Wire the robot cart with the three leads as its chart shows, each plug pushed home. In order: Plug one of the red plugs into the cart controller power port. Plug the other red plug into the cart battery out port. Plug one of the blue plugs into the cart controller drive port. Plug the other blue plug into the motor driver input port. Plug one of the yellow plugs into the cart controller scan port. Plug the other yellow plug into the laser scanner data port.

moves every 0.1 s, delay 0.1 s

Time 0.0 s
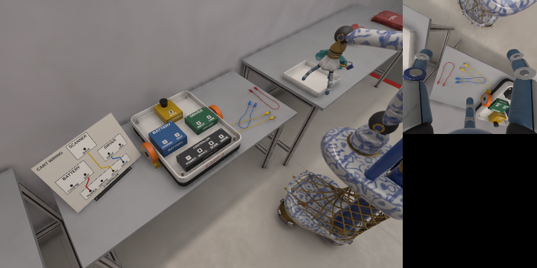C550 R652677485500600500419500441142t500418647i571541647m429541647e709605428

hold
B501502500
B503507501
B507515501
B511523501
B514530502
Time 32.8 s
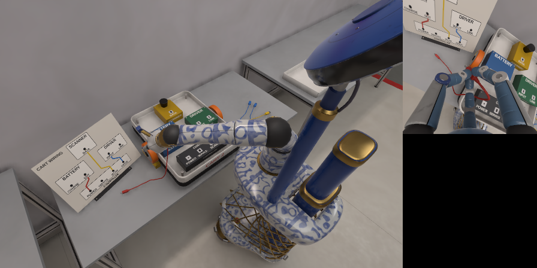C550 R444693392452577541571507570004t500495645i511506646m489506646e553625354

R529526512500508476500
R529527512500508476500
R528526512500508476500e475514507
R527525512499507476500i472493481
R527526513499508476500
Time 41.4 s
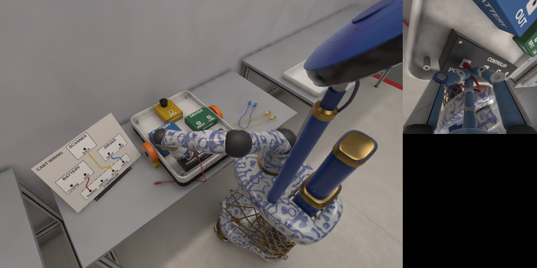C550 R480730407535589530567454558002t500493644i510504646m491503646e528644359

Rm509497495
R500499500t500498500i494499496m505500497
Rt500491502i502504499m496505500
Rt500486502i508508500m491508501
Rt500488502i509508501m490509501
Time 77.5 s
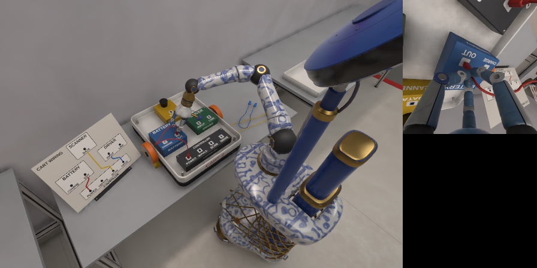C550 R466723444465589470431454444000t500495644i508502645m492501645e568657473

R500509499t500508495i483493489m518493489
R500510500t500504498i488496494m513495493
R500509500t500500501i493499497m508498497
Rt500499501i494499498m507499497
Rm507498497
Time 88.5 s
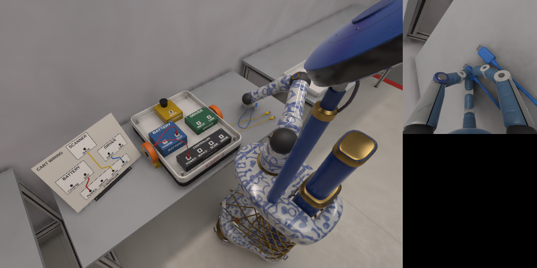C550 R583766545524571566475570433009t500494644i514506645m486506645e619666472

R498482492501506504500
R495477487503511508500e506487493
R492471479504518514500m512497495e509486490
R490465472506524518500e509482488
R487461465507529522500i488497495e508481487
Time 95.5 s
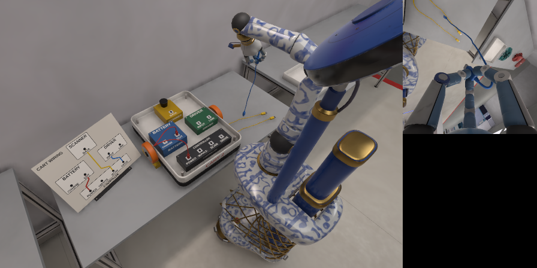C550 R563645486543583536564444552009t500494645i514507646m486507645e599607415

Ri486497493
hold
hold
hold
hold
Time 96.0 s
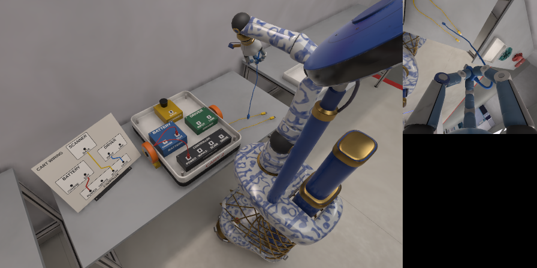C550 R563645486543583536564444552009t500494645i514507646m486507645e599607415

hold
hold
hold
hold
hold
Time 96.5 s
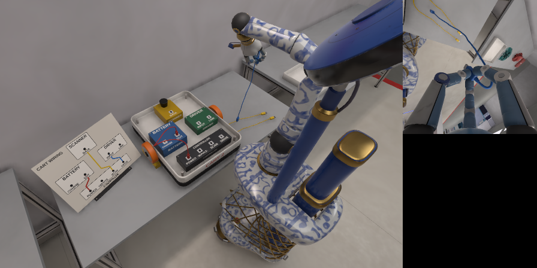C550 R563645486543583536564444552009t500494645i514507646m486507645e599607415

hold
hold
hold
hold
hold
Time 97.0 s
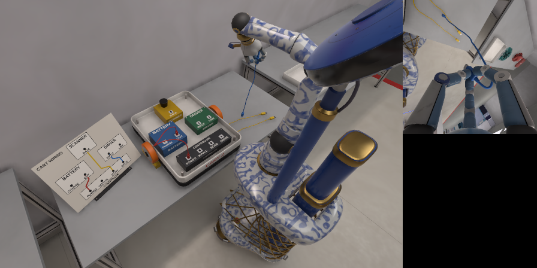C550 R563645486543583536564444552009t500494645i514507646m486507645e599607415

hold
hold
hold
hold
hold
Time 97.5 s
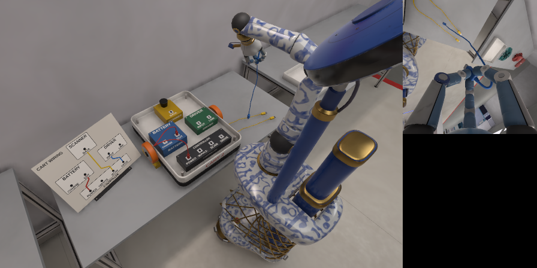C550 R563645486543583536564444552009t500494645i514507646m486507645e599607415

hold
hold
hold
hold
hold
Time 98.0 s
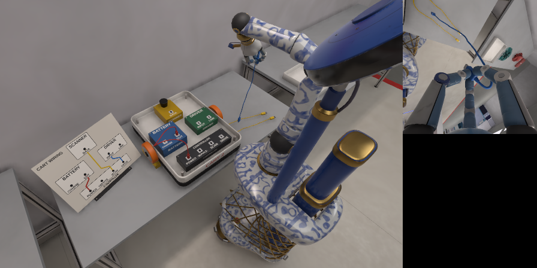C550 R563645486543583536564444552009t500494645i514507646m486507645e599607415

hold
hold
hold
Rm513497494
R501500503t500505497i480494488m520494489
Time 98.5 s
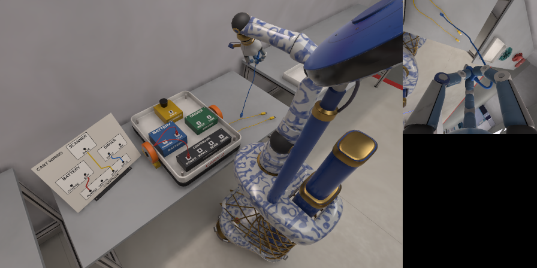C550 R563645486543583536564444552009t500494645i514507646m486507645e599607415

R501500506500499500500t500509495i475491484m524491485
R500500511500497500500t500509495m525491484
R500501516500496500500i475492484
R501502521500494500500
R501503525500493500500i474492484
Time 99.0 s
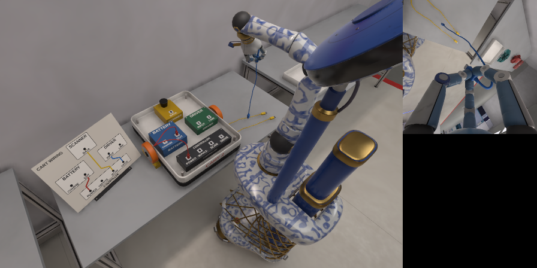C550 R563645490542583537562444555007t500495644i514506645m487507645e597607416

R502505528501493500500
R501507528501492500500
R501510528500492500500t500507496m525491484
R501511528500492500500
R501513528501492500500
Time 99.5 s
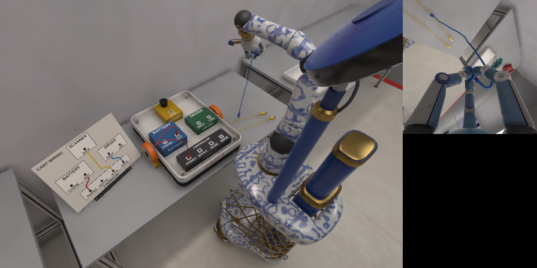C550 R563648505537583542554444562007t500496644i513506645m487507645e598609423

R501513528501492501500e510509520
R501513527501493501500e510510520
R501514525501493500500t500506497
R500515518501494500500i474493484
R498517509
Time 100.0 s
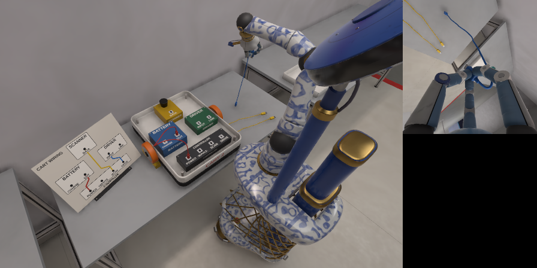C550 R564656519531583547546444569007t500495644i513506645m487507645e602614434

R494521496m526492484
R489526484501501500500e500498495
R485531472501503500500
R482535465500504500500m525492484
R479537458500505500500e489493489
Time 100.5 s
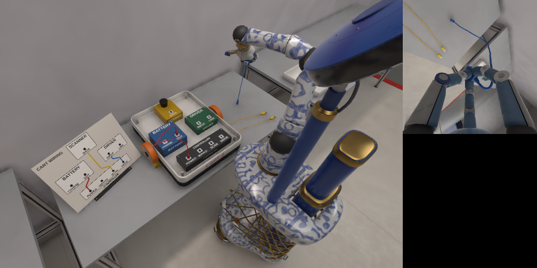C550 R559668515531582548545443568007t500495644i513506645m487507645e602614433

R477537455500505500500t500505497e486494492
R477537454500506500500m526492484e483496495
R477536453500506500500e481498500
R475537451500506500500e478501506
R474538450500506500500e475504513
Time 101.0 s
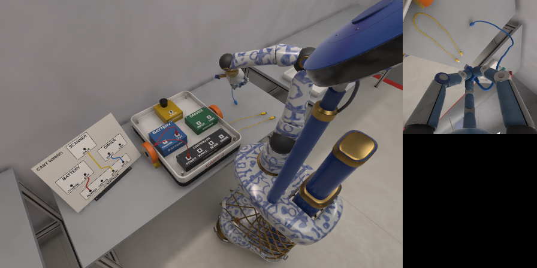C550 R548688492537581546551441563007t500495644i513506645m487506645e594611429

R475537451500506500500e472508518
R476536453500506500500t500505498e469512521
R476536453500506500500e465516523
R476535454500506500500e460519522
R478533457500506500500i473493483e459520518
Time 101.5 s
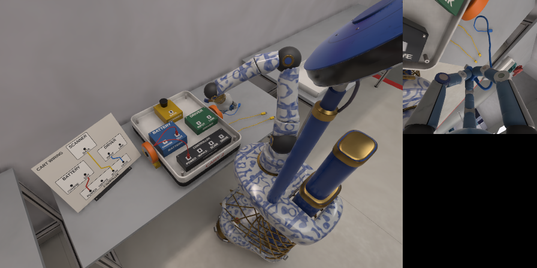C550 R535708465543579543557439556007t500495645i513506645m487506645e578616438

R480530462500505500500
R484524468500504500500e465512500
R487518475499503500500t500504498i474494484e472504489
R491512484499502501500e482500488
R495507491e490499492
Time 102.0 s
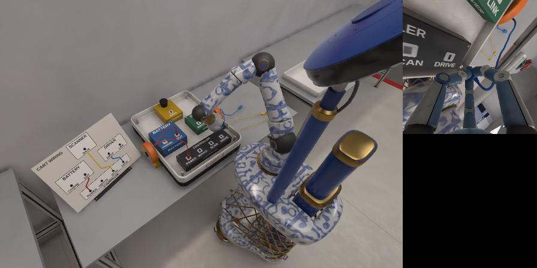C550 R526723446548578540560438550007t500495645i513506645m487506645e557624441

R498502496e496497493
Re498497493
R500500500
R500500500e499497493
hold
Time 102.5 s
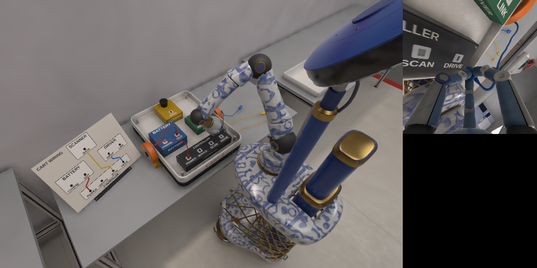C550 R524725443548579539561439550007t500495645i513507645m487506645e554623438

hold
Ri473494484
Ri473494483
R500500500m526493484
R500504499
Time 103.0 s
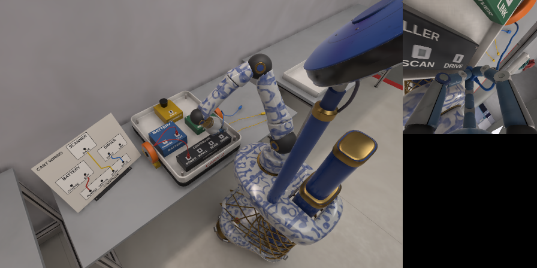C550 R524725443547579539561439550007t500495645i513507645m487506645e554622436

R499509498500500501500e494501497
R498512498500500502500e493501495
R498513498e493501496
R500510499500500501500
R500507500500500501500
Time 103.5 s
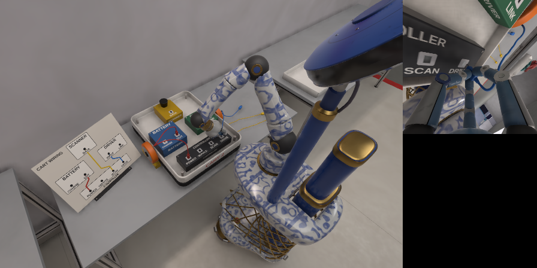C550 R524731443546580539562440550007t500495645i513507645m487507645e551623435

R501505500
R502504500e498499496
R502503500m526493483e497498493
R501503500e497498494
R500503501
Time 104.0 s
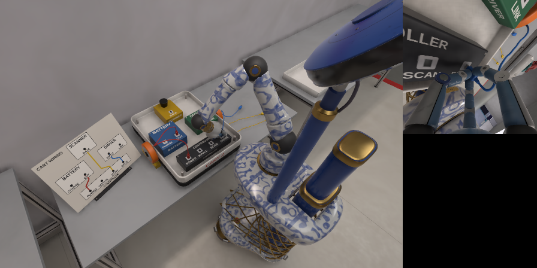C550 R524733442546580539563440550007t500495645i513507645m487507645e550623434

R499502501t500503498
hold
R500502500
hold
hold
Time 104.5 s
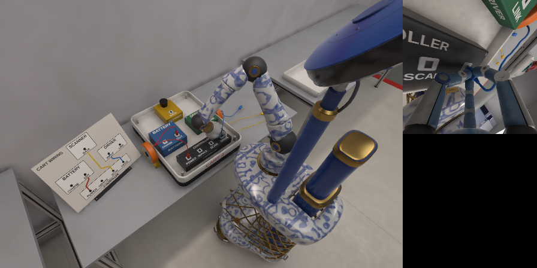C550 R524733442546580539563440550007t500495644i513507645m487507645e549623433

hold
R500503501
R500504501
hold
Rt500502499i479494488m521494488
R501501500t500501500i493498497m508498497
R501500500t500499500i501500500m500500501
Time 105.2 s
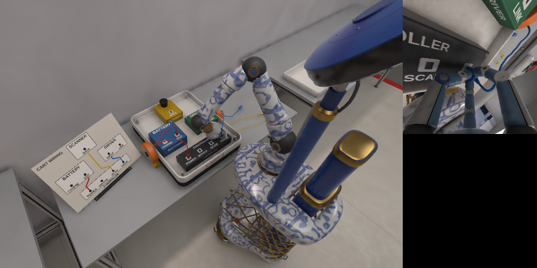C550 R524734442546580539563440550007t500496644i513507645m486507644e548623433

R501500501t500498500m499500500
R501499501t500499500i499500500m501500500
Rt500499500i499500499m500500499
R500500500t500496500i502502499m498502499
Rt500488501i505504500m494505500
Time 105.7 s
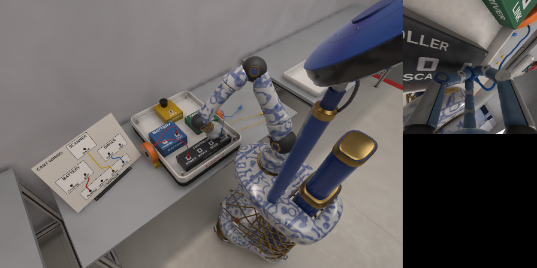C550 R524734443545580539563440550011t500494644i515508646m485508645e549623433

Rt500487502i507505501m492506501
Rt500490502i504503502m495504502
Ri501501501m499501501
Rt500498501i498499501m503499501
Ri497498500m504498500
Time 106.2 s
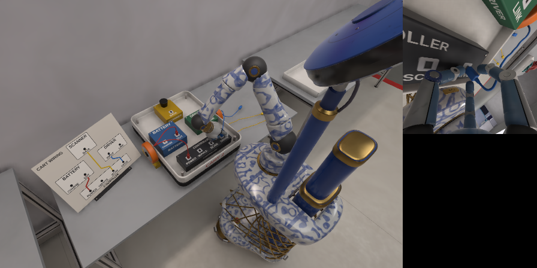C550 R524734443545580539563440550030t500481646i521512646m478513646e549623433

Rt500499500m503498500
hold
R500499500
R501497501499500502500
R503495502497500504500
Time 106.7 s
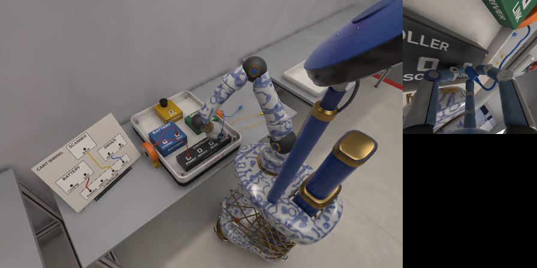C550 R524733443545580538563441550026t500479646i518510646m482511646e549623433

R505493502495500506500
R505491502494500507500t500502500i498499500m502499500
R505491502494500507500t500504500i496498500m504498500
R504493502495500505500t500504500i496498500
Rt500504500i496498500m504498500
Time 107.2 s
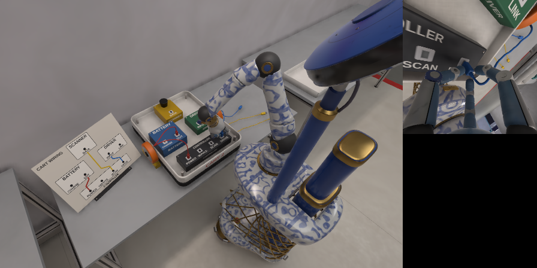C550 R526730444536588531569453555021t500482646i516509647m484510647e559616430

R500499500499500501500t500504500i496498500m504497500
R499500499t500504500i496498500m504497500
R499500500t500504500i496497500m504497500
R498500500t500505500i496497500m504498500
R498500499t500503499i496497498m504498498
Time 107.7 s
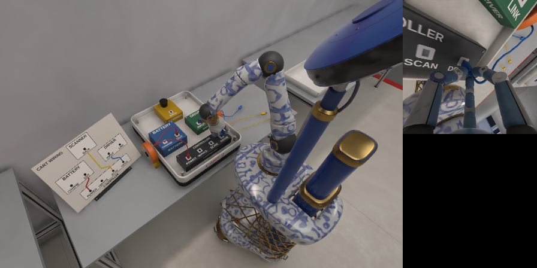C550 R526729444534589530569455556010t500487647i511507647m489506647e562615429

R498501499t500506496i490494494m509495494
R498501499t500507495i488493492m511494493
R498502500t500509495i486492491m513493492
R499504500t500510495i483490489m516491490
R500506500t500510495i481489487m518489488
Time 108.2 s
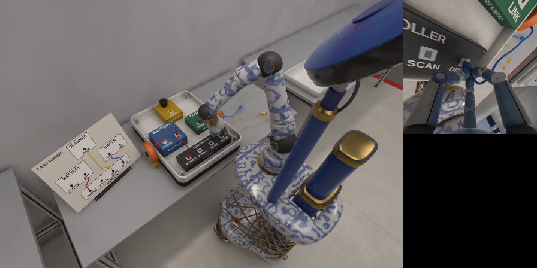C550 R525729443535589530569454556004t500493643i511506647m490506646e561616430

R500508501t500510495i478487485m520488486
R500508501t500512493i476486482m523487483
R500507501
R500507501
R500507501m523486484
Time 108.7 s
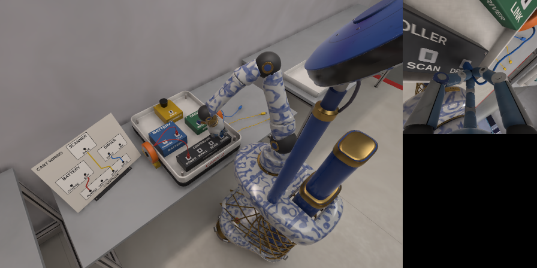C550 R525731443535589530569454556003t500495643i511507647m491507646e560616430

hold
hold
R501502501
R501498501
R500496501
R500495500t500509495i479488485m520488486
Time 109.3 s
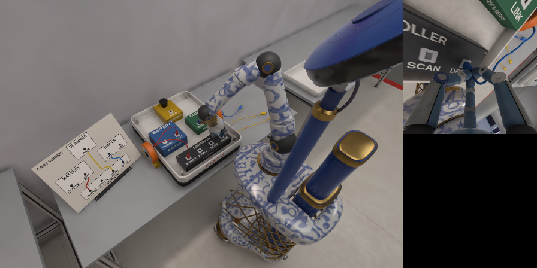C550 R525730443535589530569454556001t500495643i510506646m492505645e560616430

Rt500507496i483492489m515492490
R500497500t500504498i486495492m514495492
Rt500499500i491499495m508499495
R500500500t500490503i502505500m498505500
Rt500485504i509509502m490508502
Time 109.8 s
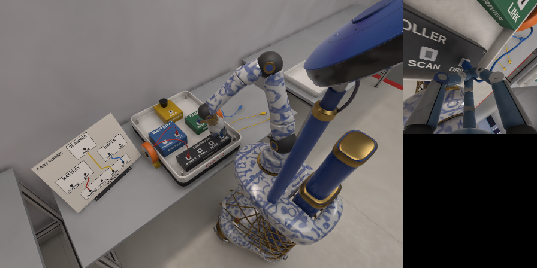C550 R525729443534589530569455556000t500495643i508501645m493502645e561615429

R501500500t500485504i509509502m490508502
R501499500i509507502
R500499500i504503501
hold
hold
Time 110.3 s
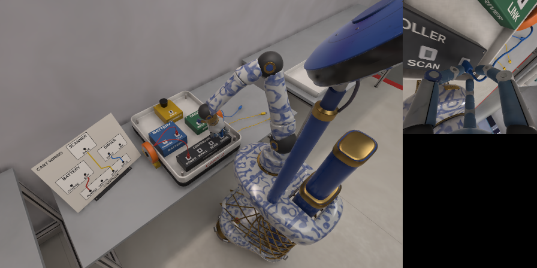C550 R525729443534589530569455556025t500479647i518511647m482510647e561615429

hold
R500498500t500495500i505502500m496503500
R499495499t500494500i505503500m495503500e503500501
R498489498
R498483498
R498476499500501500500
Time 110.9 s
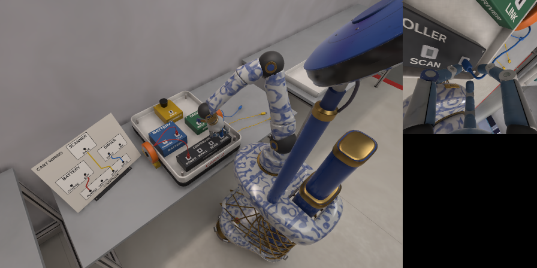C550 R524726443534589530569455556036t500474647i522513647m478513647e562615428

R499470503501502500500
R504469513503503501500
R511473525505504502500
R518485539507507503500
R524498549508508504500
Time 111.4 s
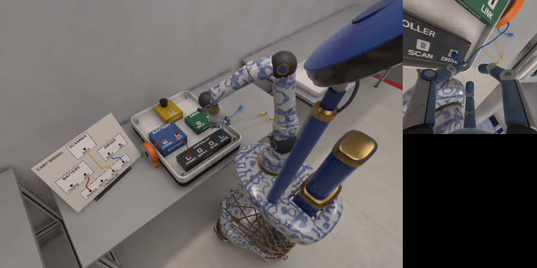C550 R526712448534589532573454551038t500473647i523514647m477513647e571609419

R527510555509509505500
R529517558511510506500e506504518
R529522560511510506500e505507526
R529524560511509506500e504509529
R529525559511508507500
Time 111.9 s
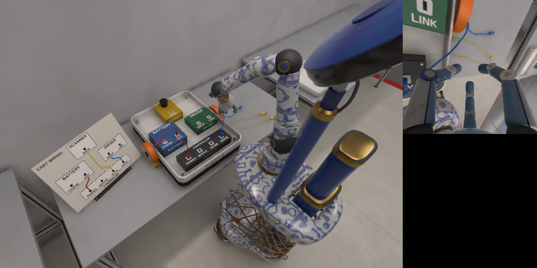C550 R539717478532586540584455530038t500473647i523514647m477514647e575610425

R529524557511508507500
R523520548509507506500
R517517536507505505500e493509514
R514515530506504504500e474505500
R514515528506504504500e457506492
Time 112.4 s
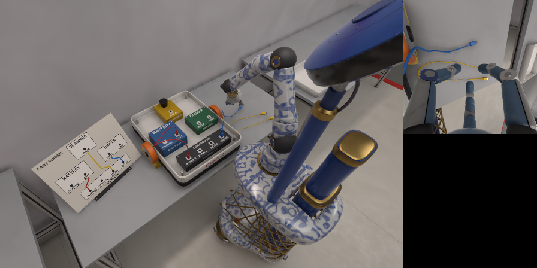C550 R552728505529583548592461511038t500473647i523514647m477514647e575616438

R512516527506504504500e448511491
R511518525505504504500e447518494
R511519525505503503500e451524500
R510525522505502503500e449532504
R507534517504502502500e446542506
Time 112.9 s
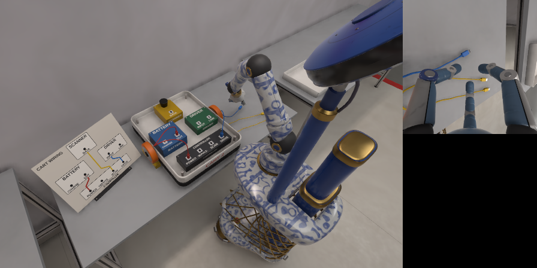C550 R559738519527580553595467501038t500473647i523514647m477514647e551624436

R503537510e450545504
R501534504e460542502
R500526501
R499517500
R500509499
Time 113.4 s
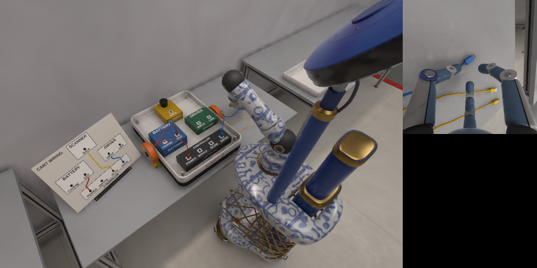C550 R561755524527579555595469498038t500473647i523514647m477514647e531643439

R500504499
hold
hold
hold
R502503505500502500500
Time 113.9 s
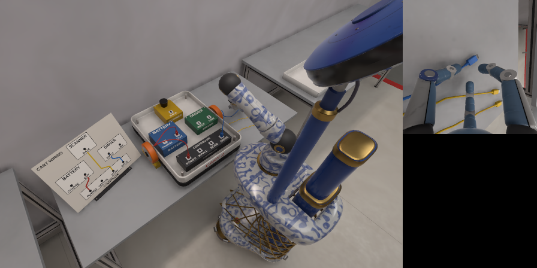C550 R561757524527579555595469498038t500473647i523514647m477514647e528646439

R504505510500504500500
R506508515500505501500
R508509517500505500500e506511518
R507511516500505500500e503514515
R504512512500504500500
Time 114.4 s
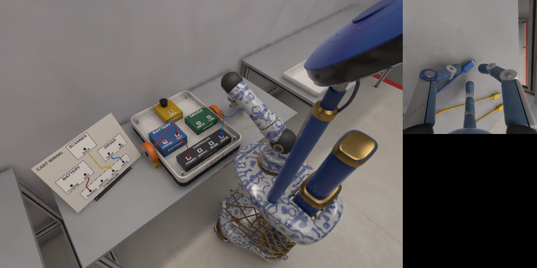C550 R564761531531579553595469490038t500473647i523514647m477514647e531649446

R503511507
R502510502
R500507500
R500505499
R500505500500500500500
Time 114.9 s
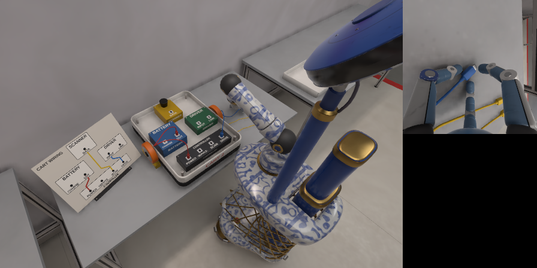C550 R565765533532579552594469488036t500475646i523514647m477514647e531654449

Rt500497501
Rt500496502
Rt500495502m497498500
Rt500494502
Rt500493502
Rm496498501
R501502498t500492503
R500501497m496498501
Rt500492503
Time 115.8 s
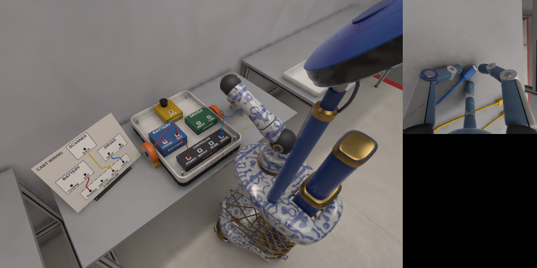C550 R565765533532579552595470488036t500475646i523514647m477513646e531654449

R499504499t500498502i497498500m500499501
Rt500504501i495497500m504498501
Rt500504500m504498500
Rt500505500i495497500m504497500
Rt500504501i495497500m504497500
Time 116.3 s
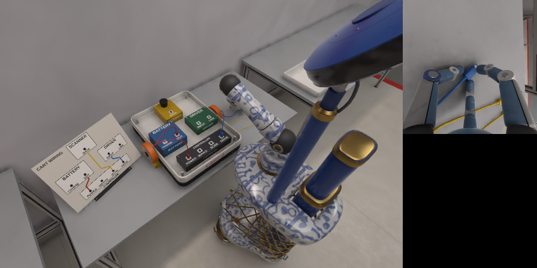C550 R564766533532579552595470488027t500479646i519511647m481512647e530654449

Rt500503501i495497500m504497500
Rt500503500i495497499m504497500
Rt500499500i495496499m499499500
Ri495497500
Ri496497500
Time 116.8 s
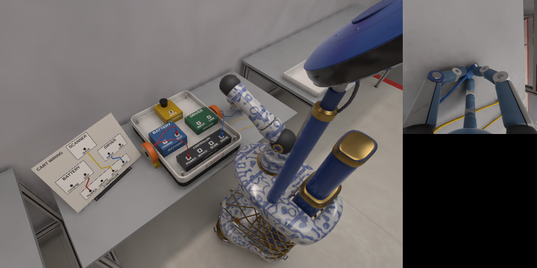C550 R564766533532579552595470488016t500484646i512507646m485510647e530655449

Ri496498500
Ri495497500
Ri497499498m502498499
Rt500504499i494496496m506496497
Rt500505498i493496495m507496497
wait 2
R501501500t500503499i495497497m505497498
R501500500t500499500i501501499m501499499
R501499500t500496500i508505500m497501500
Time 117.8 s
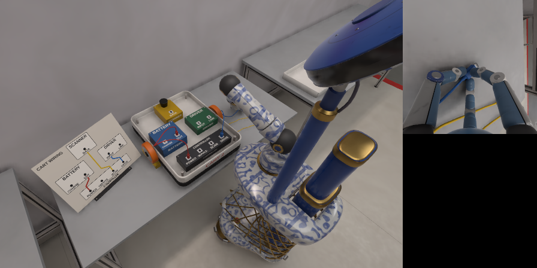C550 R564766533532579552594469488013t500484646i508504646m485509646e530655449

R501498500t500494500i511507501m496502500
Rt500495501m496502501
R500498500
R501498501m499500501
R502499503
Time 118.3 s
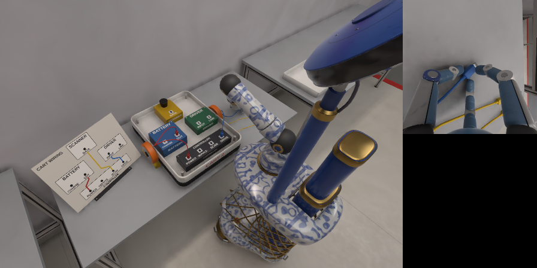C550 R564765533532579552594469488027t500478647i518511646m481511647e531654449

hold
R501502501
hold
hold
R500502499
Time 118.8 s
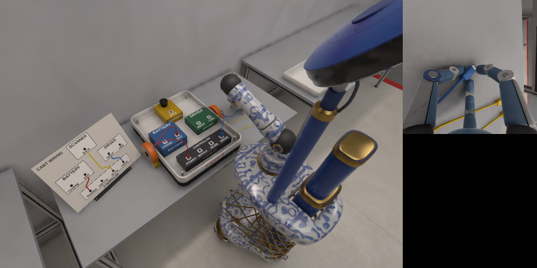C550 R565765534532579552594469488028t500478647i519511646m481511647e531654450

R499503499t500503500i498499500m503498500
Rt500505500i496498500m505497499
hold
R501502500t500504501i496497500m505497500
Rt500498501i496497500m500499500
